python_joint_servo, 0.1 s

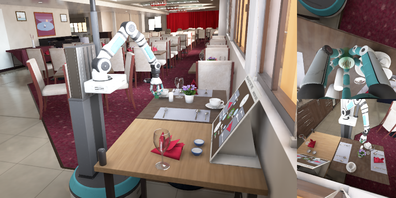R joints -54 39 108 0 33 0, 360 410 70, 0 -1 -100, 59 81 0, 35, tips 0 -24 146, 23 -8 146, 15 21 146, -16 22 146, -24 -8 146. Torso joints 674. Base. Camera 885 -1552 659, -28 91 -30, 96 28 -4
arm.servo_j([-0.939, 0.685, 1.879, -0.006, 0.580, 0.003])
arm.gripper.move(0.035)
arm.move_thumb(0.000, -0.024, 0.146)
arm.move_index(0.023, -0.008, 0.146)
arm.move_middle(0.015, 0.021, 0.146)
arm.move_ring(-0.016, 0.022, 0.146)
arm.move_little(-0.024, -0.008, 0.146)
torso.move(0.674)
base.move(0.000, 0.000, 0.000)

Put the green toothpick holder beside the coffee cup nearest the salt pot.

arm.servo_j([-0.959, 0.742, 1.828, 0.002, 0.568, 0.015])
arm.gripper.move(0.020)
arm.move_thumb(0.000, -0.013, 0.142)
arm.move_index(0.010, -0.004, 0.140)
arm.move_middle(0.006, 0.009, 0.139)
arm.move_ring(-0.007, 0.009, 0.139)
arm.move_little(-0.010, -0.002, 0.139)
